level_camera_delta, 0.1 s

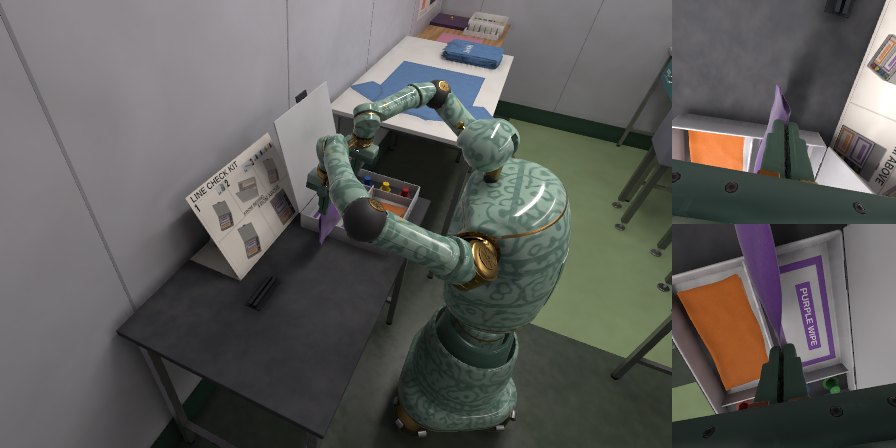R 104 762 1115, -10 99 4, -90 -10 43, 2. L 8 765 926, -8 100 2, -90 -8 43, 2. Base. Camera 1765, 4 66 75, 100 -6 0

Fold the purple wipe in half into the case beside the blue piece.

R496500557503499502501 L497500556502499504501 B500500500
